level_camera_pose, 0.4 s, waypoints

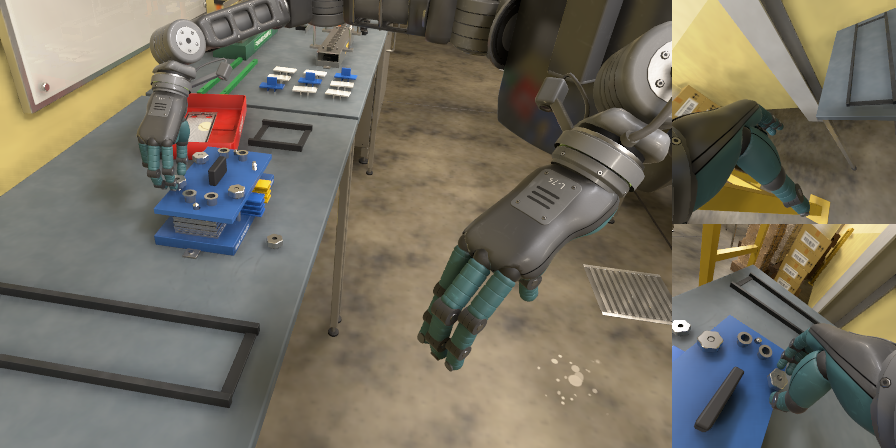R -256 440 777, 1 100 0, -17 0 -98, 34, tips 15 22 124, 23 71 125, 6 71 125, -10 40 66. L 146 304 325, 0 100 0, 85 0 53, 96, tips 15 12 123, 21 -106 124, 4 -106 125, -12 -107 122. Base. Camera 533, 3 56 83, 100 -5 0
R436610444501600500483500402034t500500500i500500500m500500500r500500500 L536576331500600500585500553096t500500500i500500500m500500500r500500500 B500500500

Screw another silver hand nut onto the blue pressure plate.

R436610444500600500557500418027t500504500i500496500m501496500
